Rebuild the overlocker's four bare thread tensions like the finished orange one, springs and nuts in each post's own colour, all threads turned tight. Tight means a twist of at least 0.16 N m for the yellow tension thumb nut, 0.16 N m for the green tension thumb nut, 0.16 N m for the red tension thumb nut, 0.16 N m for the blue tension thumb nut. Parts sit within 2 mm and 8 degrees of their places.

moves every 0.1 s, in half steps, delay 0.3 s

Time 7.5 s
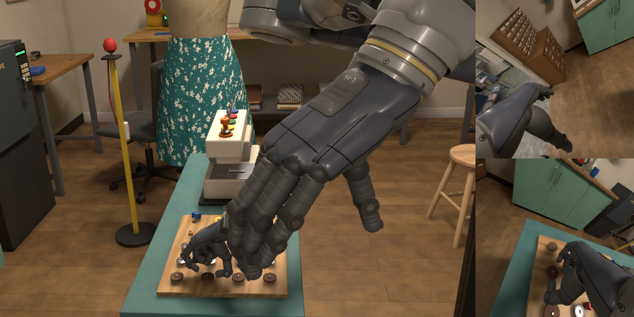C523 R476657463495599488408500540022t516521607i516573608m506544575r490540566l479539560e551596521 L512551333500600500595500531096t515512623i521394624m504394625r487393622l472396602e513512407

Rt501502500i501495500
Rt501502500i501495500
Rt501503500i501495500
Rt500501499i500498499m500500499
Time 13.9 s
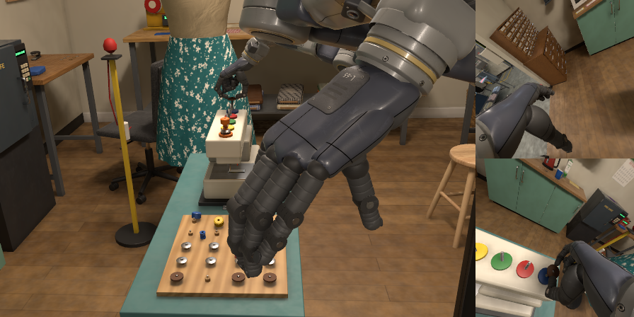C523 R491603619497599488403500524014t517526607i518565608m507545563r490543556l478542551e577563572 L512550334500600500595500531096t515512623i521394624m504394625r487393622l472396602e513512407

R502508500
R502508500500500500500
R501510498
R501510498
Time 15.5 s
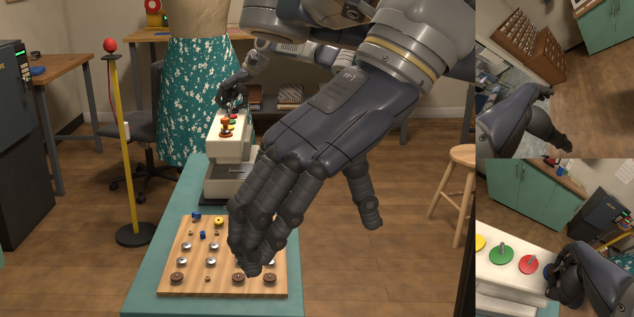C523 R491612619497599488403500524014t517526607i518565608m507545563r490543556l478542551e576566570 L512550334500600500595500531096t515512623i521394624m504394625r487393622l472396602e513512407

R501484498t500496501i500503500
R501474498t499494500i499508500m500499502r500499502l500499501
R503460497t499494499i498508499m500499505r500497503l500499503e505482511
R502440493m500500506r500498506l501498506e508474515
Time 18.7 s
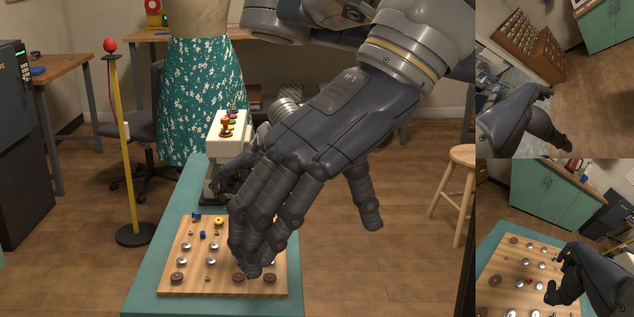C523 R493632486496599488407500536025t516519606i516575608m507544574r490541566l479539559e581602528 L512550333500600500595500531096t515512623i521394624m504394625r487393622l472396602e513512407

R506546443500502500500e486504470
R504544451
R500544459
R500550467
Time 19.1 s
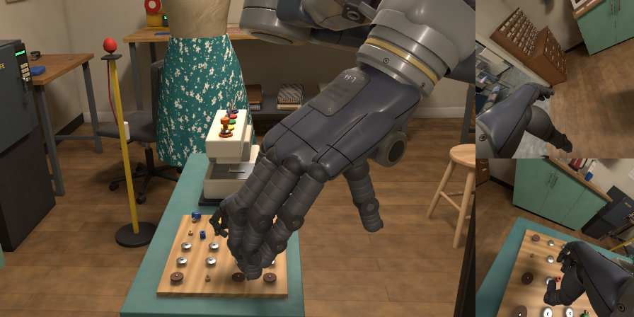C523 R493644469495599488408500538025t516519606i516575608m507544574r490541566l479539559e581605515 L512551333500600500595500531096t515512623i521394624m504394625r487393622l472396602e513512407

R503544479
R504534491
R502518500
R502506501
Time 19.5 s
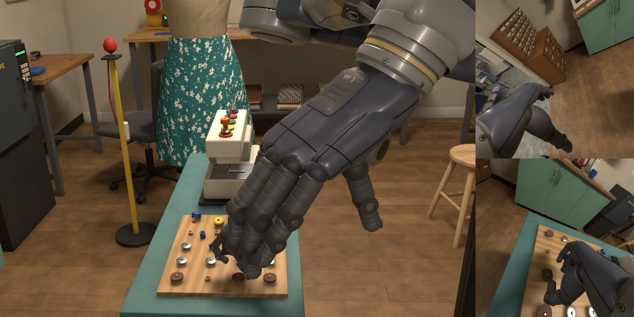C523 R493654462495599488408500538025t516519606i516575608m507544574r490541566l479539559e573604517 L512551333500600500595500531096t515512623i521394624m504394625r487393622l472396602e513512407

hold
hold
hold
hold
R501500504
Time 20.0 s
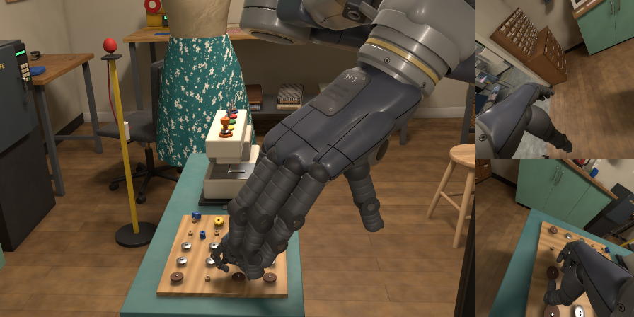C523 R493657461495599488408500538025t516519606i516575608m507544574r490541566l479539559e573604517 L512551333500600500595500531096t515512623i521394624m504394625r487393622l472396602e513512407

hold
hold
R503506503t500501500i500498500
R505514503t501505500i501495500
hold
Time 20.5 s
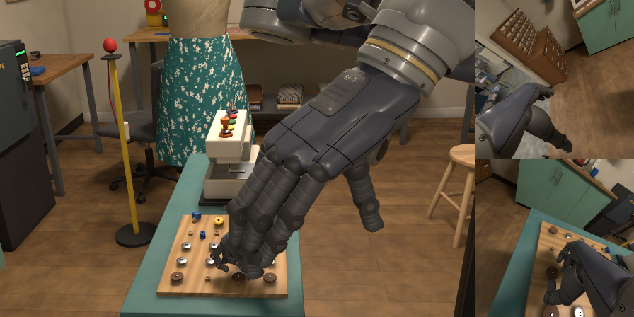C523 R493657462495599488408500538025t516519606i516575608m507544574r490541566l479539559e574604517 L512551333500600500595500531096t515512623i521394624m504394625r487393622l472396602e513512407

R502502501i500495500
Rt500501500i500495500
Rt500502500i500495500
Rt500502500i501495500
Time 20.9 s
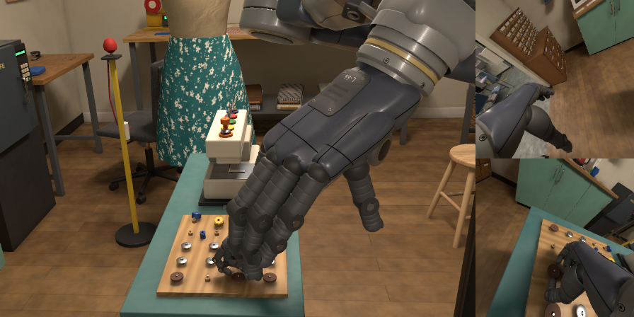C523 R493659462495599488408500538018t517523606i517569608m507544574r490541566l479539559e574604516 L512551333500600500595500531096t515512623i521394624m504394625r487393622l472396602e513512407

Rt500504500i500495500
Rt500499500i500499500
Rt500503498i500497498m500500499l500500499
R502496501t500507497i501494496m500500497r500500497l500500497
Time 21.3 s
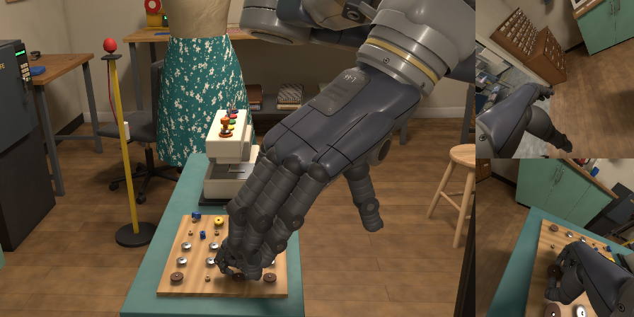C523 R493659462495599488408500538014t517525607i518564608m507544574r490541566l479539559e574604516 L512551333500600500595500531096t515512623i521394624m504394625r487393622l472396602e513512407

R502490500t501508498i502493497
R500478500t501508497i502490496m500500497r500500497l501500497
R501466504t501509497m500500497r500500497l501501498e493498506
R502452516500502500500t501509496i502489495m500500497l501501498e505500505
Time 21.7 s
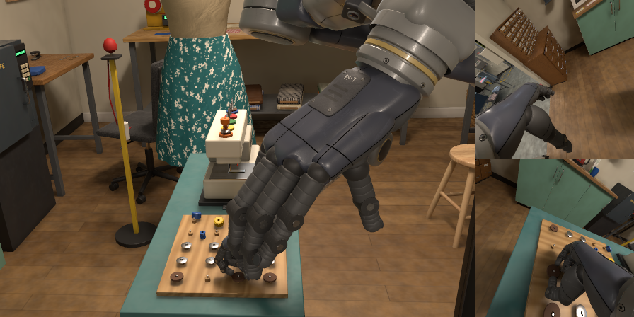C523 R493658462495599488408500538013t517526607i518565608m507544571r490541563l479539557e574604516 L512551333500600500595500531096t515512623i521394624m504394625r487393622l472396602e513512407

R502440531500504500500m500500497r500500497l500500498e522504498
R501434553500506500500e544506485
R501432570500508500500i501489495m500500497r500501497l500500498e570508451
R500432581500510500500e573504422
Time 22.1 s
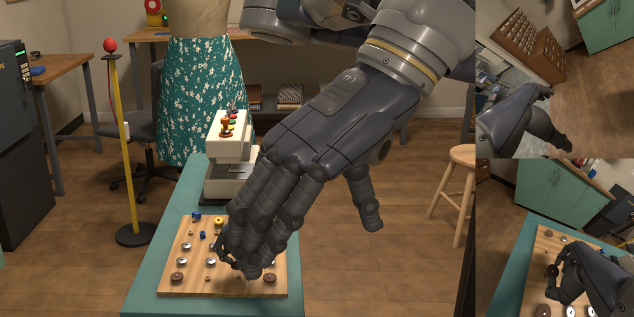C523 R493648465495599488408500540013t517526607i519565608m507544568r490541560l479540554e577604516 L512551333500600500595500531096t515512623i521394624m504394625r487393622l472396602e513512407

R501436584500510500500m500500497l500501498e547500434
R501438584502510500500m500501498r499501498
R501440584502512500500
R500440589500514500500
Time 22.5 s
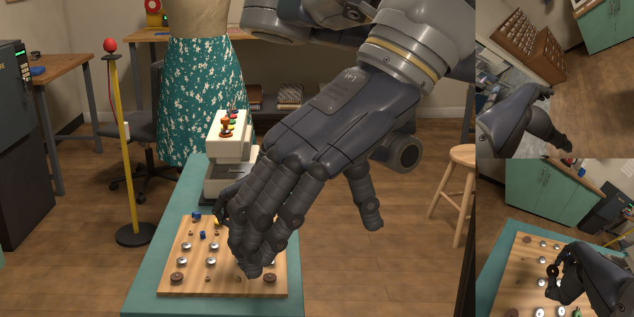C523 R493633482494599488411500546013t517526607i518565608m507544564r491541557l479540552e590605503 L512551333500600500595500531096t515512623i521394624m504394625r487393622l472396602e513512407

R502440588500514500500
R502442588500514500500
R502444588500516500500r500501500l500501500
R500448589500516500500
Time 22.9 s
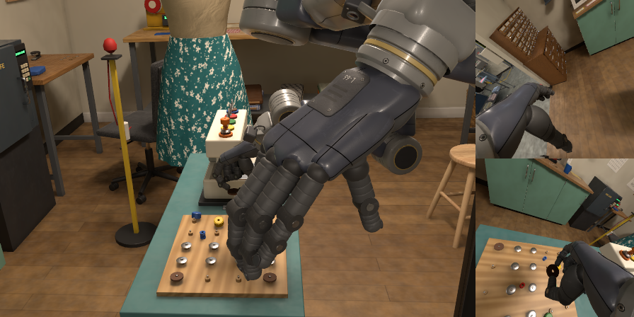C523 R492620500493599489416500555014t517526607i518565608m507545563r490542556l478541551e587605509 L512551333500600500595500531096t515512623i521394624m504394625r487393622l472396602e513512407

R498450591500516500500e465486567
R499454595500516500500e469482566
R500458597502516500500e475482558
R500462597502516500500e478480553
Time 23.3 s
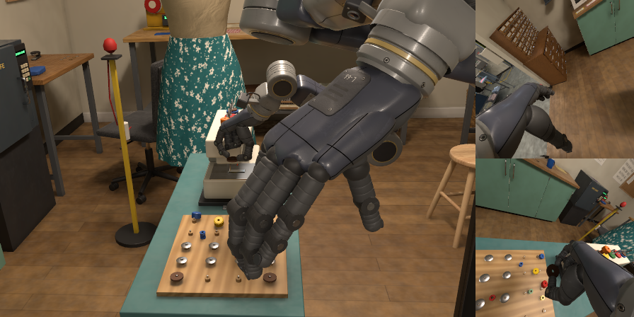C523 R492609520492599490423500564014t517526607i518565608m507545563r490543556l478542551e579603522 L512551333500600500595500531096t515512623i521394624m504394625r487393622l472396602e513512407

R500466597500516500500e482480550
R501472601500516500500e487480547
R499478601500514500500e490480544
R499482603500514502500e493480539
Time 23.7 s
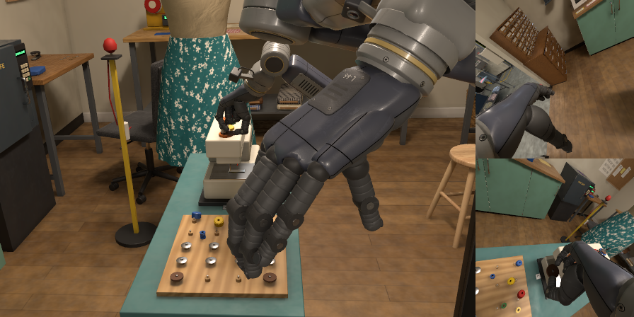C523 R491600541491599491432500573014t517526607i518565608m507545563r490543556l478542551e575599533 L512551333500600500595500531096t515512623i521394624m504394625r487393622l472396602e513512407

R499488603502514501500e495480536
R499492603502514500500e496478534
R499496603500514500500e496478534
R501498603500514502500e496478534
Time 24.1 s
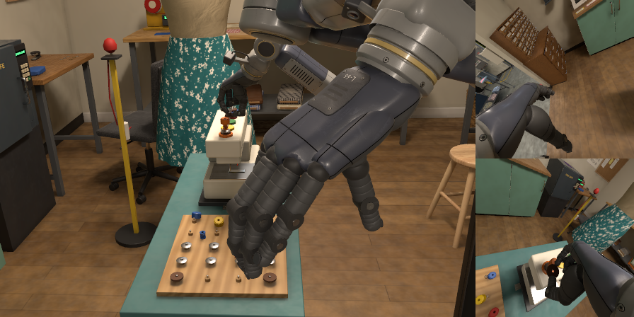C523 R491597564490599492440500580014t517526607i518565608m507545563r490543556l478542551e574595542 L512550334500600500595500531096t515512623i521394624m504394625r487393622l472396602e513512407

R501500603502512501500e496476532
R499500603502510500500e494472533
R500502597500508500500e491472531
R499508579500506502500e493480522
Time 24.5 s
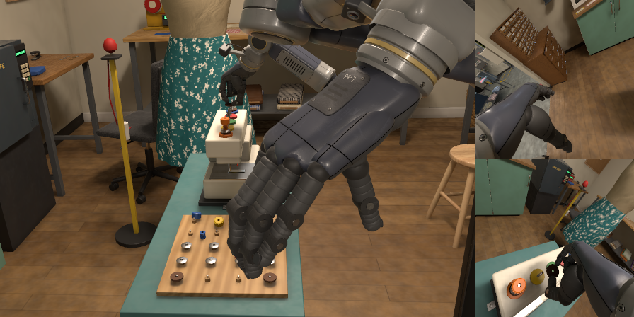C523 R491596587489599493448500585014t517526607i518565608m507545563r490543556l478542551e573590550 L512550334500600500595500531096t515512623i521394624m504394625r487393622l472396602e513512407

R500514556e497488513
R502516526
R503514505
R501510498
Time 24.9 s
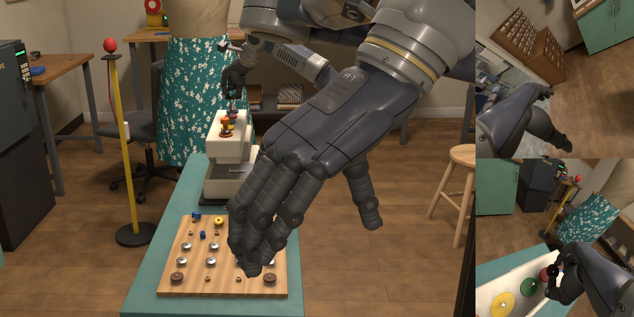C523 R490598605489599493452501587014t517526607i518565608m507545563r490543556l478542551e571585555 L512550334500600500595500531096t515512623i521394624m504394625r487393622l472396602e513512407

hold
hold
hold
hold
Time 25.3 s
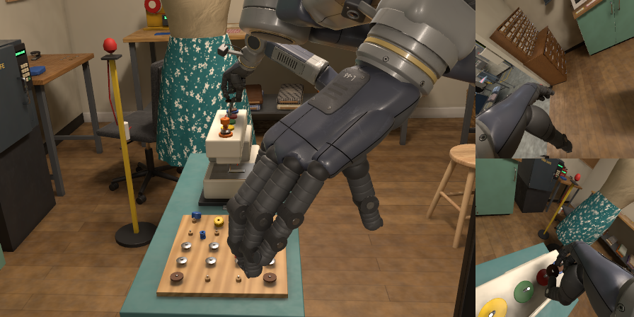C523 R490601606489599494452500588014t517526607i518565608m507545563r490543556l478542551e572585555 L512550334500600500595500531096t515512623i521394624m504394625r487393622l472396602e513512407

R503498497
hold
R503498497
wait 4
R504500499
R504504499
R501508498
R501510498
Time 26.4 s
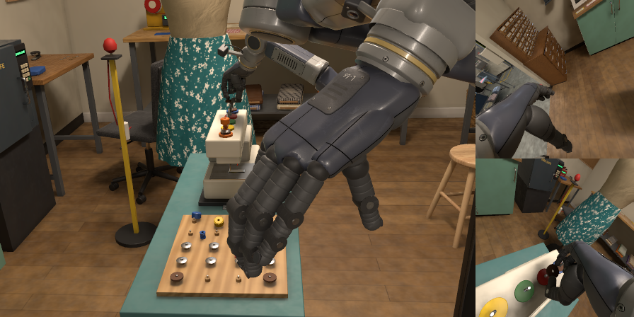C523 R490601606489599494452500588014t517526607i518565608m507545563r490543556l478542551e572586554 L512550334500600500595500531096t515512623i521394624m504394625r487393622l472396602e513512407

R501510498
R504510499
R504508499
R502508500
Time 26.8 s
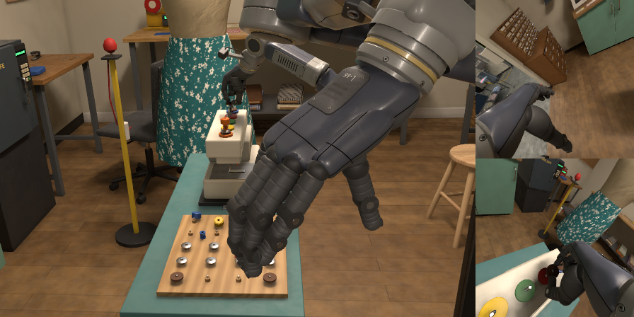C523 R490603606489599494452500588014t517526607i518565608m507545563r490543556l478542551e572587553 L512550334500600500595500531096t515512623i521394624m504394625r487393622l472396602e513512407

R501510498
R501510498
R501510498
R502510500
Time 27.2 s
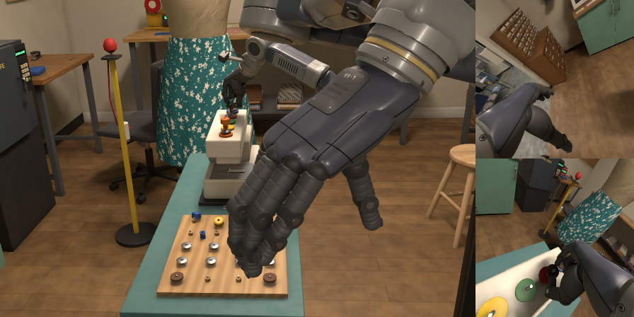C523 R490606606488599494452500588014t518526607i518565608m507545563r490543556l478542551e573588552 L512550334500600500595500531096t515512623i521394624m504394625r487393622l472396602e513512407

R502510500
R504508499
R503508497
R501510498
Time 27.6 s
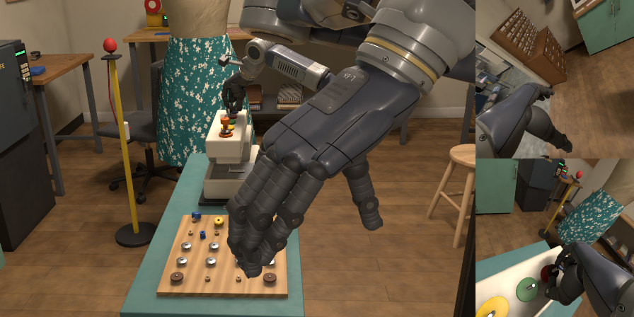C523 R490608606488599494452500588014t518526607i518565608m507545563r490543556l478542551e573588551 L512550334500600500595500531096t515512623i521394624m504394625r487393622l472396602e513512407

R502510500t500510495
R502508500
hold
hold
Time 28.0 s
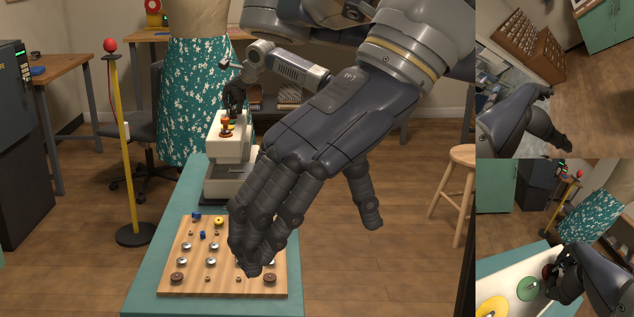C523 R490611606489599494452500588014t518526607i518565608m507545563r490543556l478542551e573589550 L512550334500600500595500531096t515512623i521394624m504394625r487393622l472396602e513512407

hold
Rt500506497i501492497
R501496498t500501499i500498499
R501492498t500499500i500501500
R502486500t500497500i500503500
